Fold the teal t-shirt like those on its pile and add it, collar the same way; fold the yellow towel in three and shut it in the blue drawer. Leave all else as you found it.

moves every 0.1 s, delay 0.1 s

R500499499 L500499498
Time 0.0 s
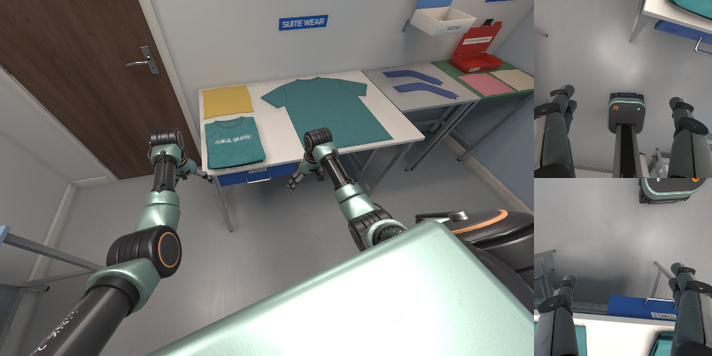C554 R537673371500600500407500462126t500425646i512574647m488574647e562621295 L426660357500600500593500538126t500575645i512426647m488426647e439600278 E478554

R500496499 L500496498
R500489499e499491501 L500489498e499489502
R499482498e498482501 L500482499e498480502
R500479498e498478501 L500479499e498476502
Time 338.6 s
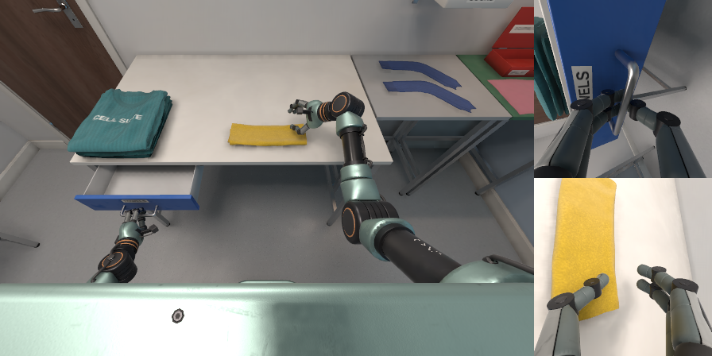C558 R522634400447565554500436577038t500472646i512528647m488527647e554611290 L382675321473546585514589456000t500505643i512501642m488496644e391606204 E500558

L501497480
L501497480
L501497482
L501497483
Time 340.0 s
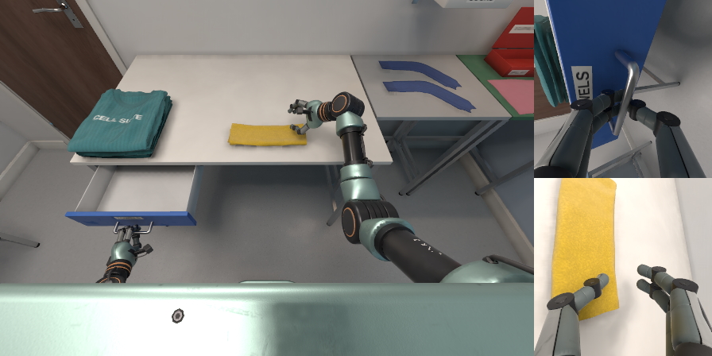C558 R522634400447565554500436577038t500472646i512528647m488527647e554611290 L382675307473546585514589456000t500505643i512501642m488496644e388597196 E500558

L501497492t500480488
L501497492
L501497492
L501497492
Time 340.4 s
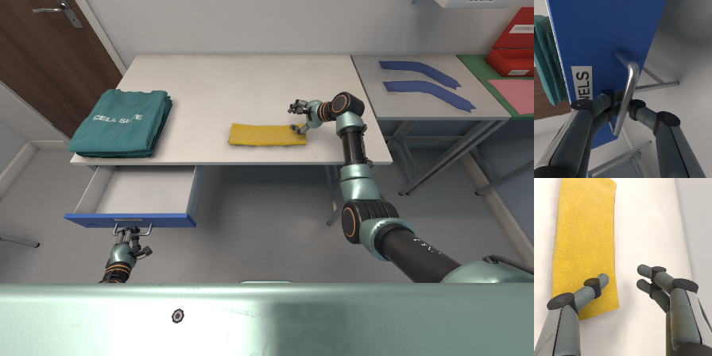C558 R522634400447565554500436577038t500472646i512528647m488527647e554611290 L382675305473546585514589456000t500505643i512501642m488496644e388596195 E500558

L501497491
L501497492
L501497492i500510495
L501497492
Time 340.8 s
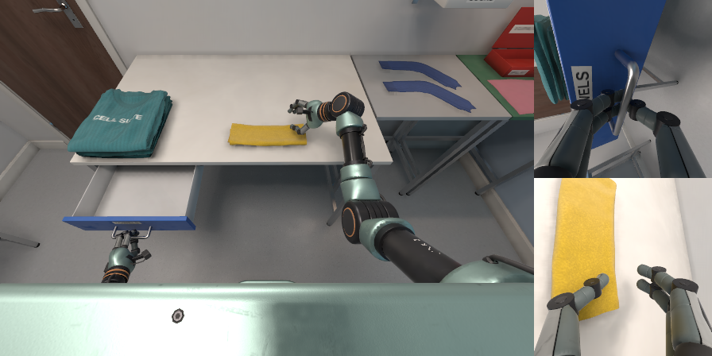C558 R522634400447565554500436577038t500472646i512528647m488527647e554611290 L382675302473546585514589456000t500505643i512501642m488496644e387594194 E500558

L501497491
L501497491
L501497492
L501497492
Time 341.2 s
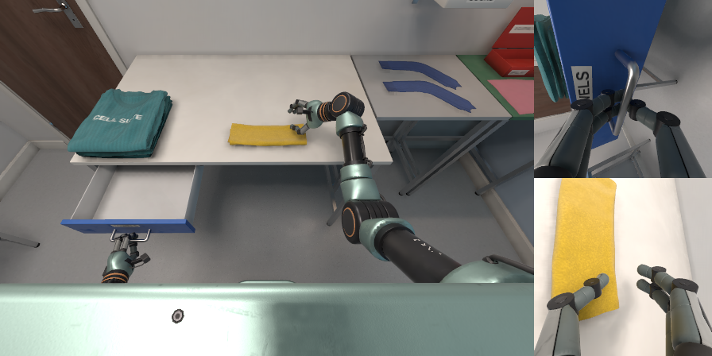C558 R522634400447565554500436577038t500472646i512528647m488527647e554611290 L382675300473546585514589456000t500505643i512501642m488496644e387593193 E500558

L501497492
L501497492
L501497492
L501497492
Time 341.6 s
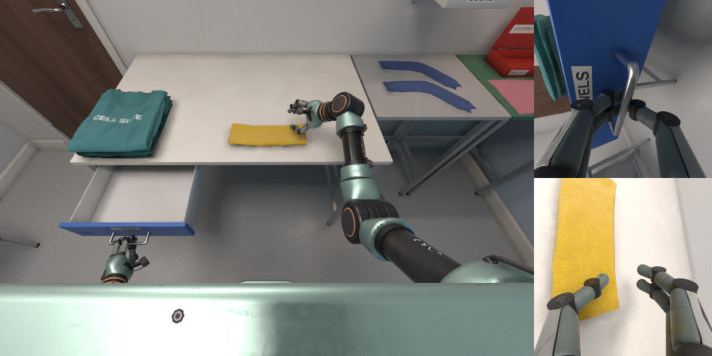C558 R522634400447565554500436577038t500472646i512528647m488527647e554611290 L382675297473546585514589456000t500505643i512501642m488496644e387591192 E500558

L501497492
L501497492
L501497492
L501497492
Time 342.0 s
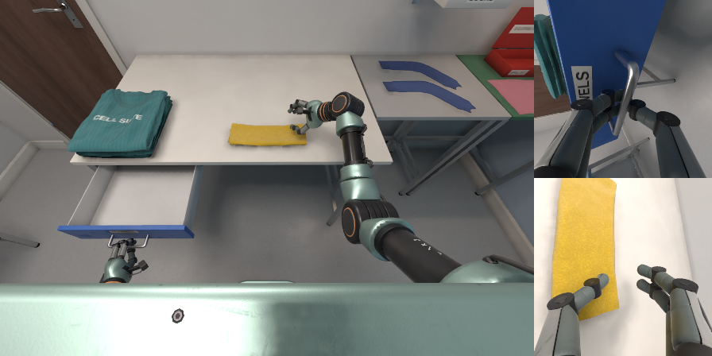C558 R522634400447565554500436577038t500472646i512528647m488527647e554611290 L382675295473546585514589456000t500505643i512501642m488496644e387590191 E500558

L501497494
hold
hold
L501496498t500483491i500508496m500511495
L501495499t500494497i500503499m500504498
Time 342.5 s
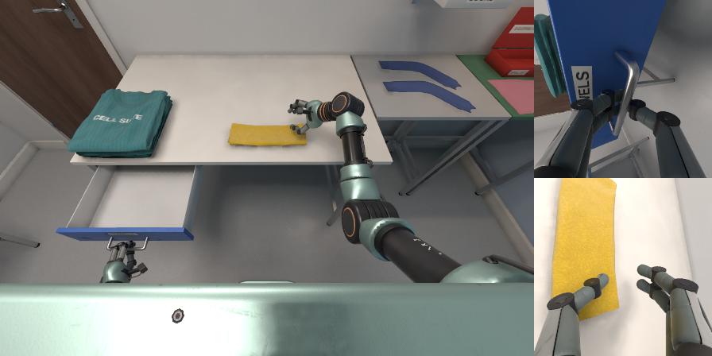C558 R522634400447565554500436577038t500472646i512528647m488527647e554611290 L382675293473546585514589456000t500505643i512501642m488496644e387590190 E500558

L501495499t500501500i500499500m500499500
Lt500501499i500498500m500498500
Lt500501499i500496500m500496500
Lt500501499i500495500m500495500
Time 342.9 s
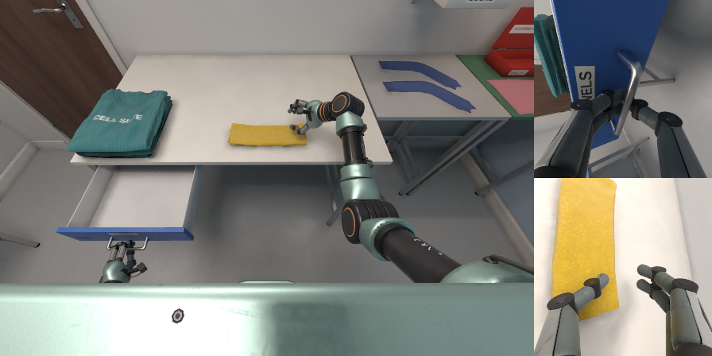C558 R522634401447565554500436577038t500472646i512528647m488527647e554611290 L381674294473546585514589457000t500509644i512500643m488496644e386589191 E500558

Lt500511500i500485502m500487501
Lt500516500i500481503m500484502
Lt500516501i500483503
Lt500507501i500489502m500492501
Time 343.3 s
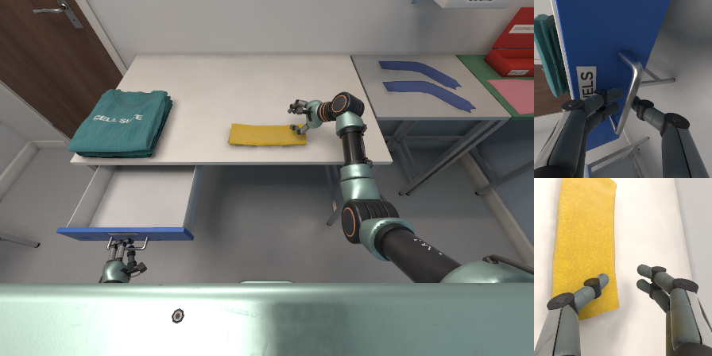C558 R522634401447565554500436577038t500472646i512528647m488527647e554611291 L381674294473546585514589456015t500519644i512487644m488485645e385589191 E500558

Lt500501501m500496501
hold
hold
hold
L503494490
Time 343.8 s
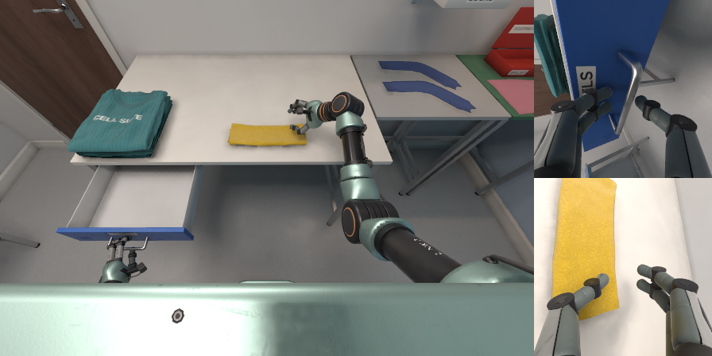C558 R522634401447565554500436577038t500472646i512528647m488527647e554611291 L381674293473546585514589456031t500525645i512477646m488477647e385589191 E500558

L506490482
L510492483499498498500
L514495489497495496500
L517497492496493495500
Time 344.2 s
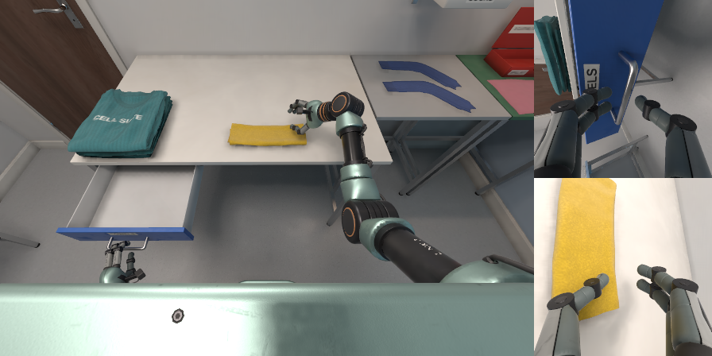C558 R522634401447565554500436577038t500472646i512528647m488527647e554611291 L384671288472548583517588456031t500525646i512477646m488477647e386584187 E500558

L517497494495492494500i500499501m500499500
L517497495495491494500
L518497495495491494500
L519497495495491493500
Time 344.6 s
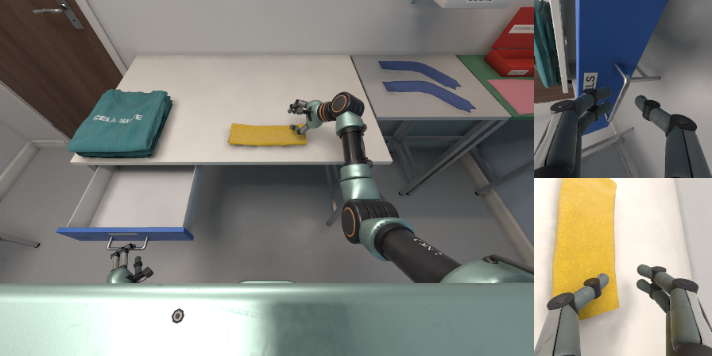C558 R522634401447565554500436577038t500472646i512528647m488527647e554611291 L390670285467555577529583452032t500525646i512476647m488476647e391586184 E500558

L519497496494491493500
L520498497494490492500
L520498497494490492500t500501500
L521498497494490492500
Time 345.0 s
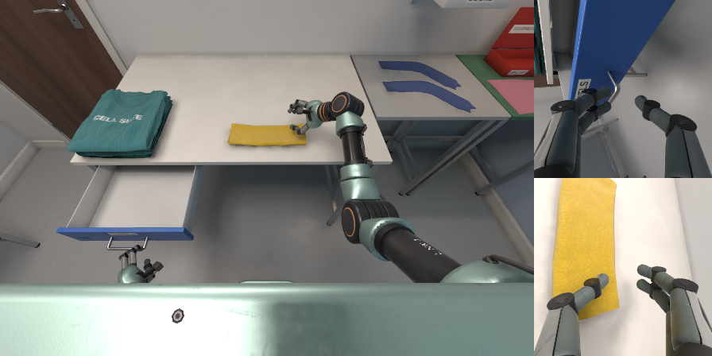C558 R522634401447565554500436577038t500472646i512528647m488527647e554611291 L400670283463566565546574451032t500525646i512476647m488476647e406592178 E500558

L521498498494491492500
L525498499493495493500
L530498500493501493500
L529499501495508495500
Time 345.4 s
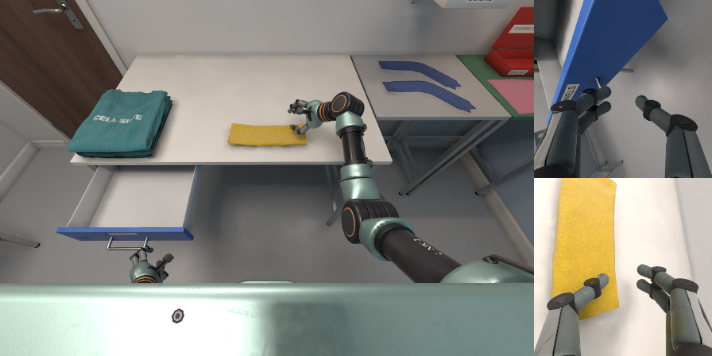C558 R522634401447565554500436577038t500472646i512528647m488527647e553611291 L410670282464576554559563450033t500526646i512476647m488476647e423598177 E500558

L527499502496513496500i500499500m500499500
L524500502496516497500
L523500503497517497500
L523501505497516497500
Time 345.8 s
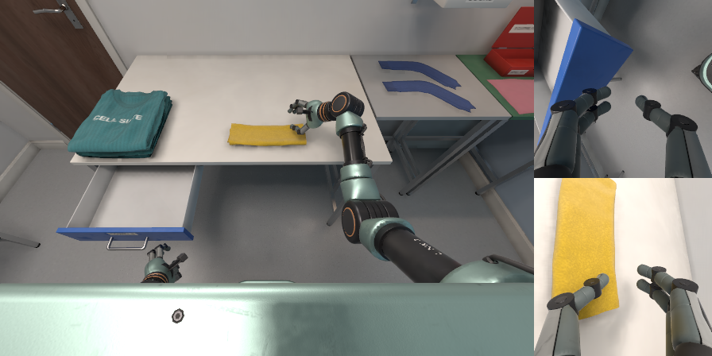C558 R522634401447565554500436577038t500472646i512528647m488527647e553611291 L420670283477581554553557437034t500526646i512475647m488475647e428599176 E500558

L524501506497516498500
L524501507497517498500
L524501508497517497500
L523501509497517497500
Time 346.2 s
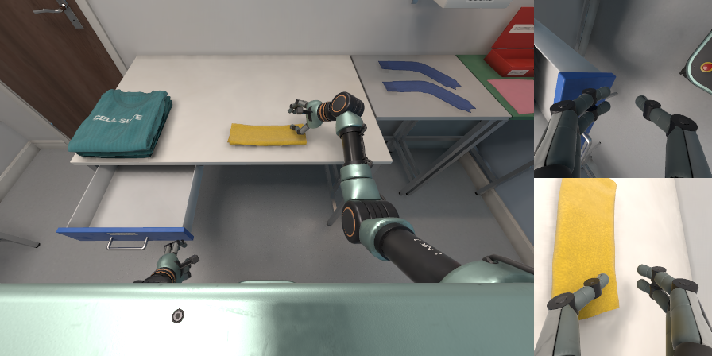C558 R522634401447565554500436577038t500472646i512528647m488527647e553611291 L431671286493584554537552423034t500526646i512475647m488475647e432602178 E500558

L522501510497518497500
L521500511497518497500
L519500511497517498500
L518500512497517498500
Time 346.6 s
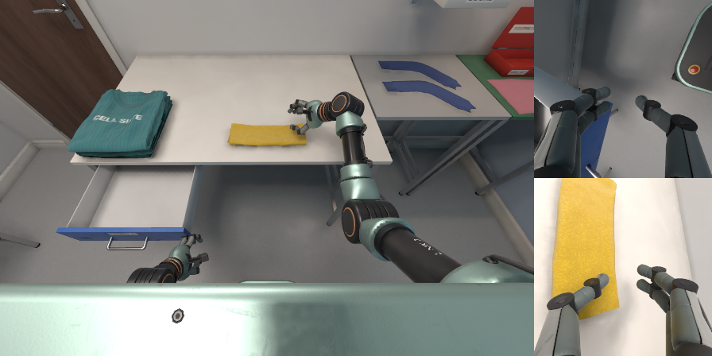C558 R522634401447565554500436577038t500472646i512528647m488527647e553611291 L442671291512587549515547413034t500526646i512475647m488475647e433609185 E500558

L517499515498516497500t500501500i500499500m500499500
L518493525503512495500
L519486535507509494500
L517480539508505494500
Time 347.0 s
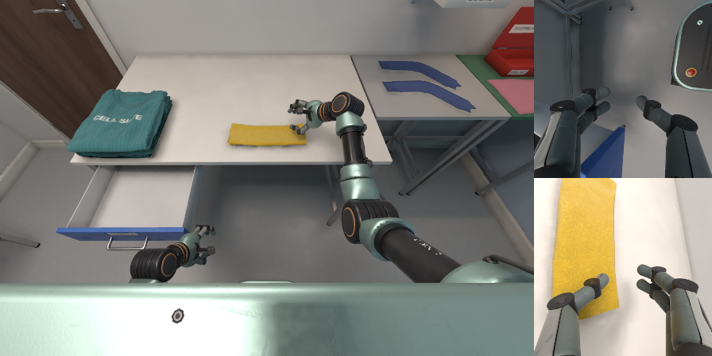C558 R522634401447565554500436577038t500472646i512528647m488527647e553611291 L449670298524586545500547411035t500527646i512474647m488474647e432615193 E500558

L513475540508503494500
L510474539508502494500
L508476539508502495500
L508478540507502496500
